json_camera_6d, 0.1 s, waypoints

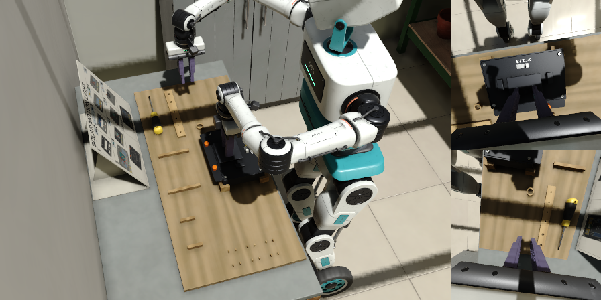R -141 -264 1961, -1 65 76, -96 21 -18, 23. L 7 -6 1801, -1 65 76, 27 74 -62, 35. Base. Camera 2312, 0 -65 -76
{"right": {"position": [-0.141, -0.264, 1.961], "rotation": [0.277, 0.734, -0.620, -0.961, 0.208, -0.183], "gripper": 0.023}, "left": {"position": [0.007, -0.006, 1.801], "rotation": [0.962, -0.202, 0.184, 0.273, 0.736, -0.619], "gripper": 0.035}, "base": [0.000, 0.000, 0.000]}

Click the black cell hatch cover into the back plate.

{"right": {"position": [-0.140, -0.263, 1.961], "rotation": [0.277, 0.737, -0.617, -0.961, 0.210, -0.180], "gripper": 0.023}, "left": {"position": [0.007, -0.002, 1.803], "rotation": [0.962, -0.203, 0.184, 0.274, 0.736, -0.619], "gripper": 0.025}, "base": [0.000, 0.000, 0.000]}
